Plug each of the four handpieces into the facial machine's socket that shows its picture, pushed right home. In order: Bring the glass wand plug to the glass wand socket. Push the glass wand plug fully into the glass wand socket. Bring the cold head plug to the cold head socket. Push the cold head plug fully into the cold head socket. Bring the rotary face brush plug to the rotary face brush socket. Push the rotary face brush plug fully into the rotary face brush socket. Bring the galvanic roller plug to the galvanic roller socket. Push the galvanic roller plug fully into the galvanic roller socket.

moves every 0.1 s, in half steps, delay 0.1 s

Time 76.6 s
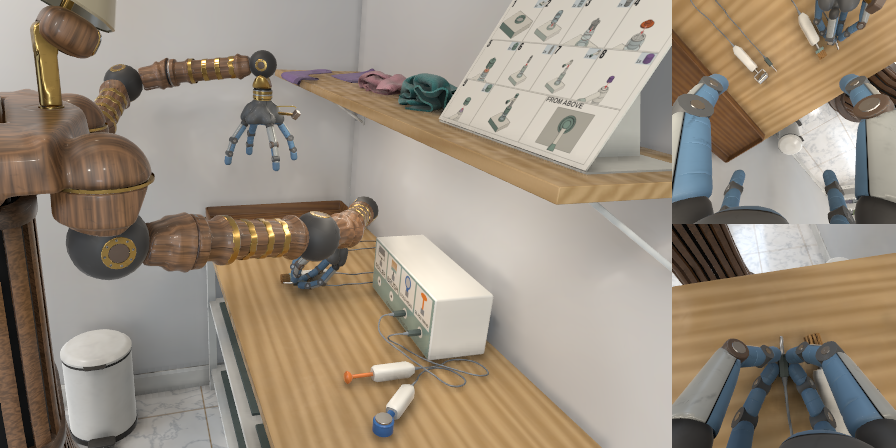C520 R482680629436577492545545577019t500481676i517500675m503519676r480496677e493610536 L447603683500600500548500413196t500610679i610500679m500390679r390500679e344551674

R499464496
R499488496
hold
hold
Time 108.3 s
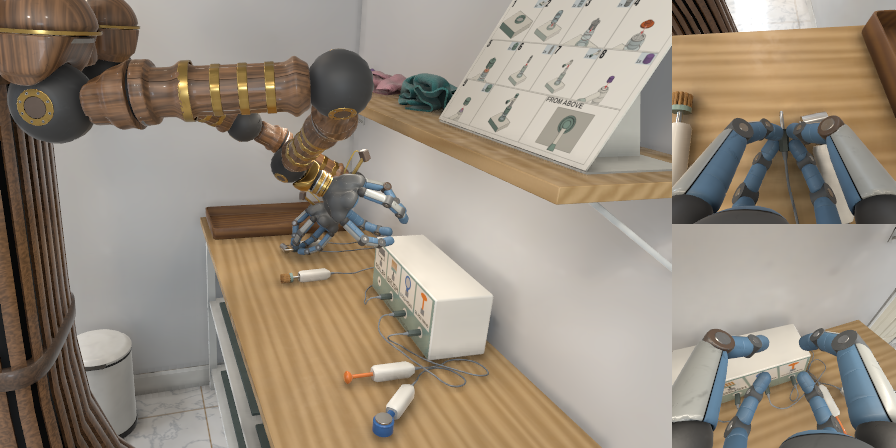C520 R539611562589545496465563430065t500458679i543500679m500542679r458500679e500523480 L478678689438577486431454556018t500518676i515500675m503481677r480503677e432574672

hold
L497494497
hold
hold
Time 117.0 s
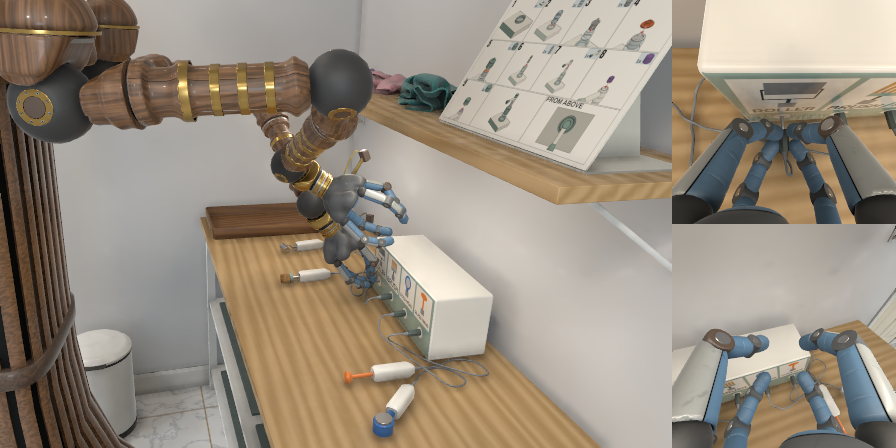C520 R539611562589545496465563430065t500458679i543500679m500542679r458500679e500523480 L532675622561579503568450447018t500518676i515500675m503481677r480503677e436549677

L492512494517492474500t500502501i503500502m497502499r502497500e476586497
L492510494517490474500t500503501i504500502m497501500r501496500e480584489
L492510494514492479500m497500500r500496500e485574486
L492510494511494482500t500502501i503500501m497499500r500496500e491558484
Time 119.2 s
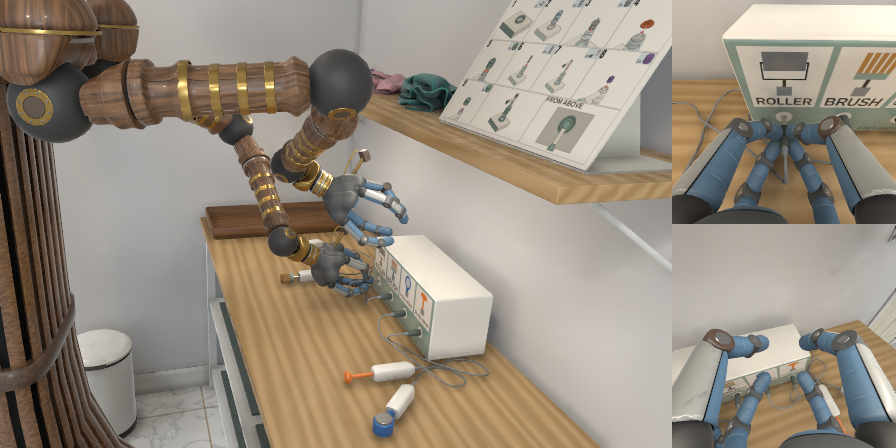C520 R539611562589545496465563430065t500458679i543500679m500542679r458500679e500523480 L530677622585548524552438442012t500517675i516500675m501486674r485501675e426579674

L499500498503500495500m498530478r531499477
L506500500t500479486
L511500501
L511500503
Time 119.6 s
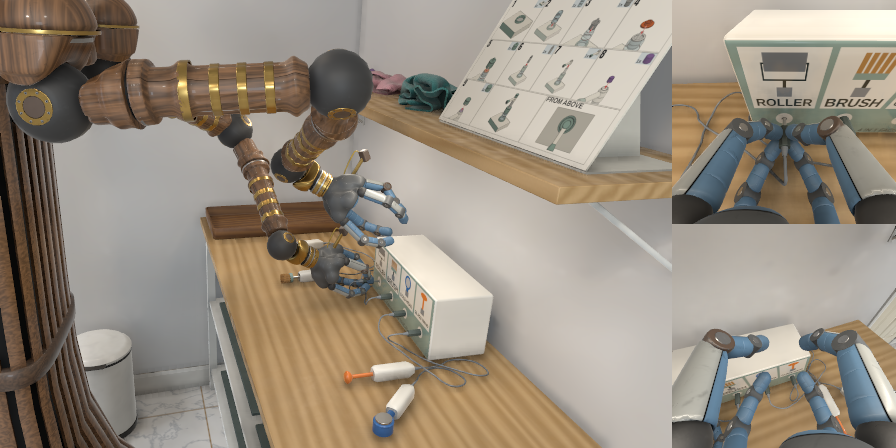C520 R539611562589545496465563430065t500458679i543500679m500542679r458500679e500523480 L531677622586545525550437441012t500517675i516500675m501486674r485501675e426581674

L516500503
L521500506
L521500506
L520498504
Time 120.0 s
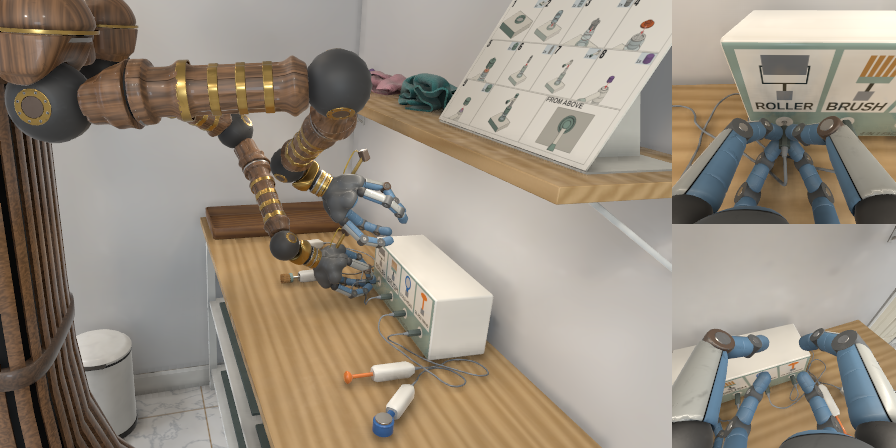C520 R539611562589545496465563430065t500458679i543500679m500542679r458500679e500523480 L533677623586545525550437441012t500517675i516500675m501486675r484500675e427581673

L523498507i469500477m499531477
L528500508
L532500509
L533500511
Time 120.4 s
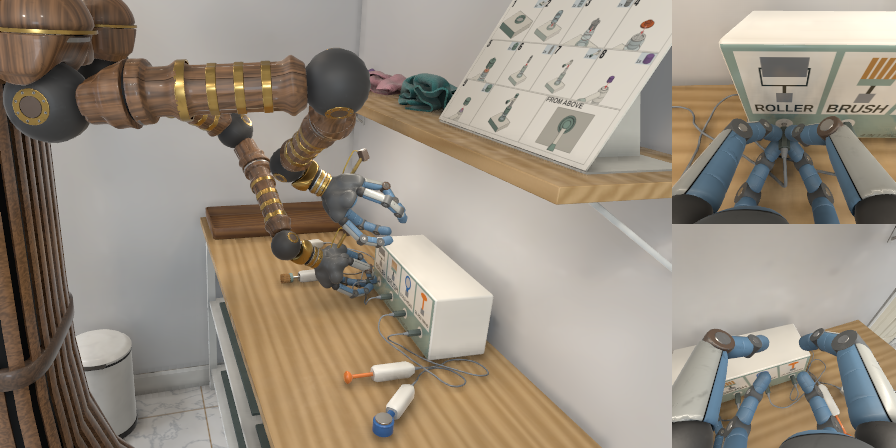C520 R538610562589545496465563430065t500458679i543500679m500542679r458500679e500524480 L534677623586545525550437441011t500515673i515497674m500485675r484499675e427581673

L526500509
hold
hold
L509500503
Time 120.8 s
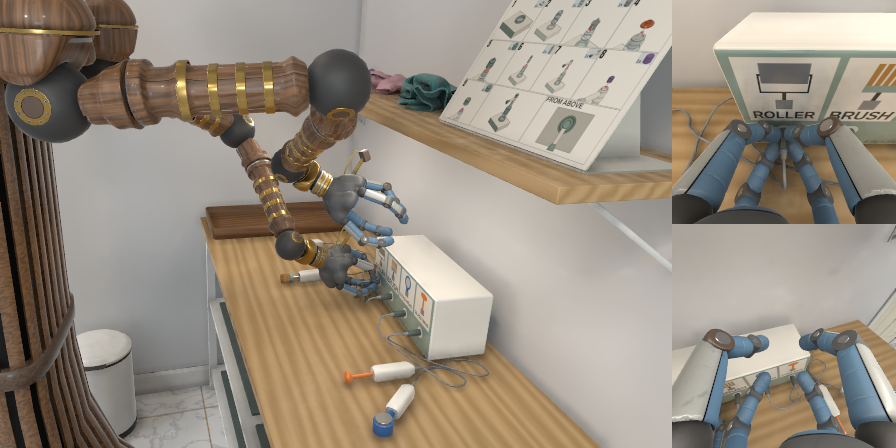C520 R539611562589545496465563430065t500458679i543500679m500542679r458500679e500524480 L536677624586545525550437441011t500514673i515496674m500484676r484499675e428580672

L504500501
hold
hold
hold
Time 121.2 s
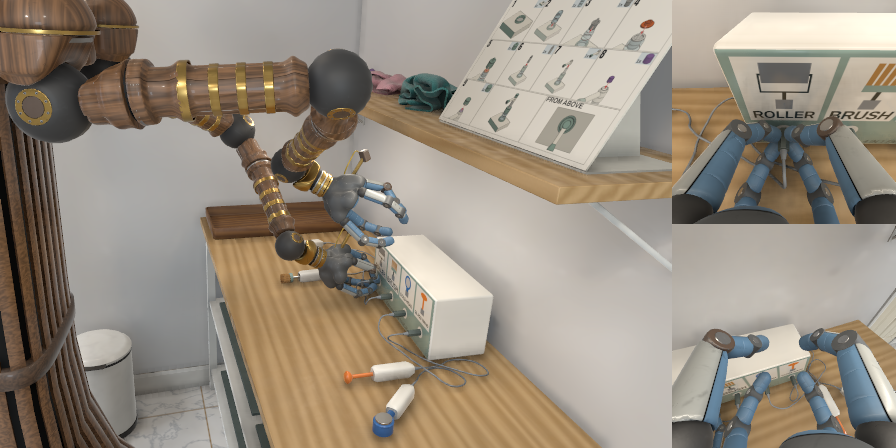C520 R539611562589545496465563430065t500458679i543500679m500542679r458500679e500523480 L536677624586545525550437441011t500514673i515496674m500484676r484499675e428580672

L502498499t500491495i483502490m500518489r517500490
L497496497500500500500t500499500i499500500m500501500r501500500
L488492495t500501500i501500500m500499500r499500500
L477482493t500501499i502500499m500499499r499500499
L447462483t500502499i502500499m500499498r499500498
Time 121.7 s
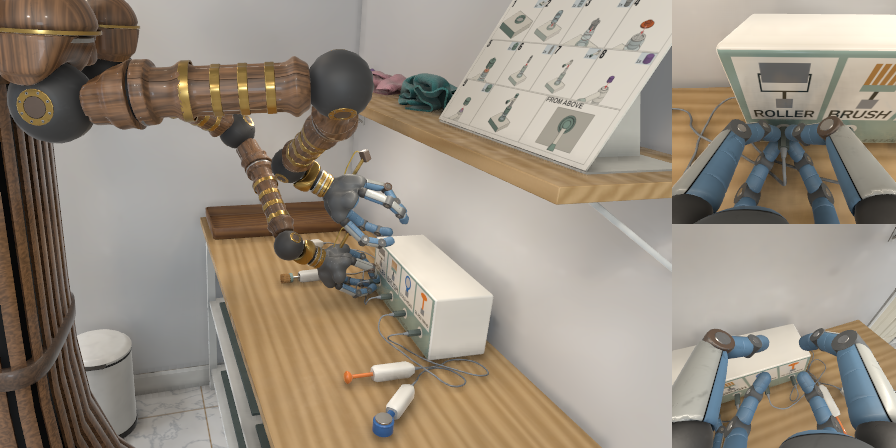C520 R539611562589545496465563430065t500458679i543500679m500542679r458500679e500523480 L535676623586545525550436441015t500516674i516496675m500481677r481499677e428580673

L419442475t500503500i503500500m500500498r500500498
L410434472t500512503i512501503m500489501r490500501
L410434472t500520504i519503504m500481502r482500503
L411436471t500521504i521503504m500480503r480500503e472486523
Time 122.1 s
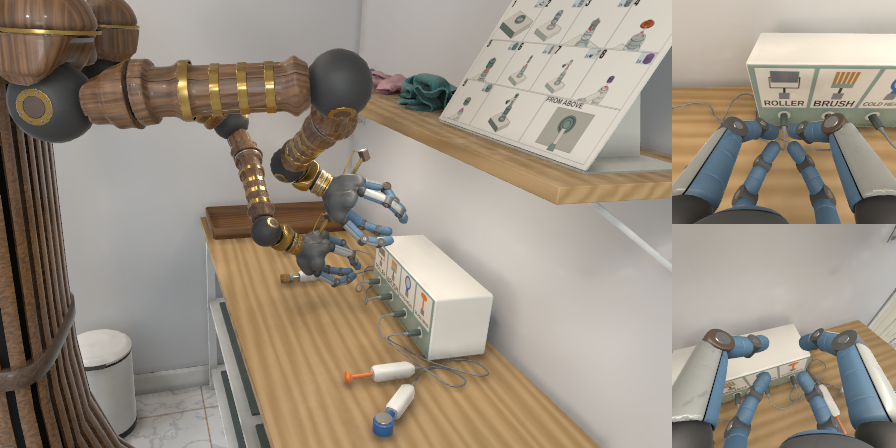C520 R539611562589545496465563430065t500458679i543500679m500542679r458500679e500523480 L515663618586545524550437441036t500527676i526497676m500472677r473500677e421574680

L418442473t500514503i516502503m500486502r485500502e474492518
L448464482t500507501i509501501m500492501
Lt500503501
L499498498
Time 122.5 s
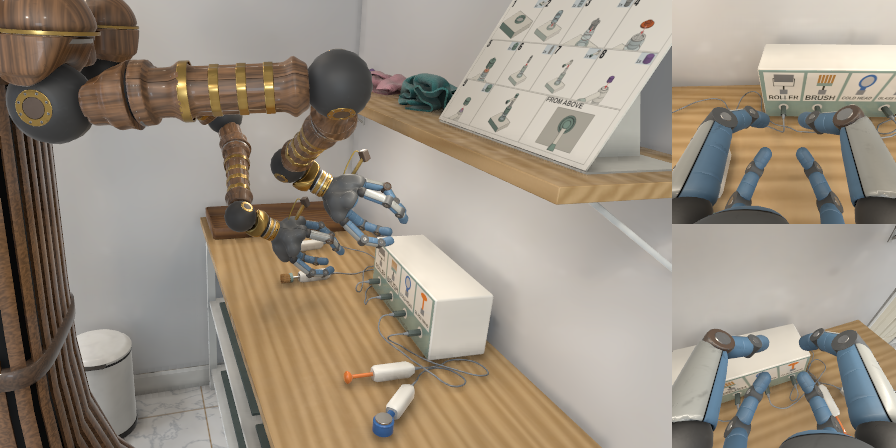C520 R539611562589545496465563430065t500458679i543500679m500542679r458500679e500524480 L504655614586545524550437441064t500541678i541499679m500459679r459500679e417572684

hold
hold
hold
hold
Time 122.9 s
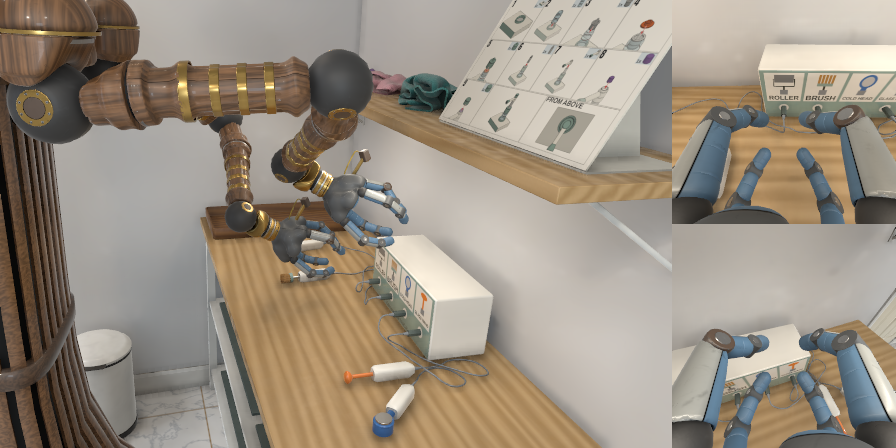C520 R539611562589545496465563430065t500458679i543500679m500542679r458500679e500524480 L504655614586545525550437441066t500542679i542499678m500458679r458500679e417573683

hold
hold
hold
hold
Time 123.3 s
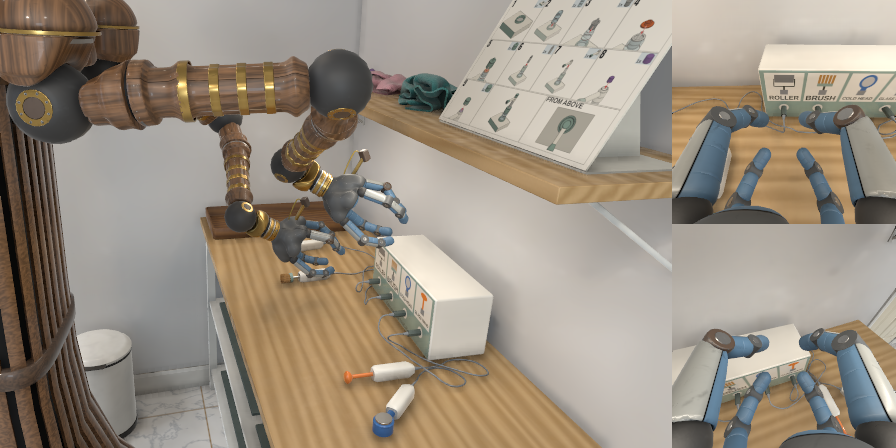C520 R539611562589545496465563430065t500458679i543500679m500542679r458500679e500524480 L504655614586545525550437441066t500542679i542499678m500458679r458500679e417573683

hold
hold
hold
hold
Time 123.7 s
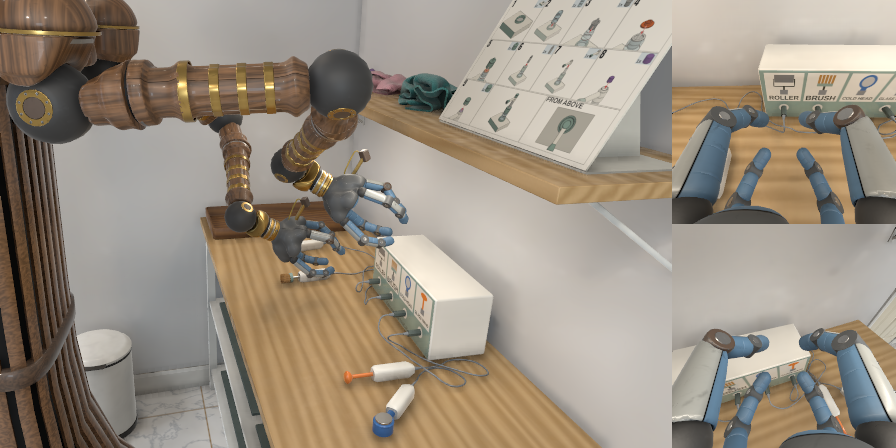C520 R539611562589545496465563430065t500458679i543500679m500542679r458500679e500524480 L504655614586545525550437441066t500542679i542499678m500458679r458500679e417573683

done
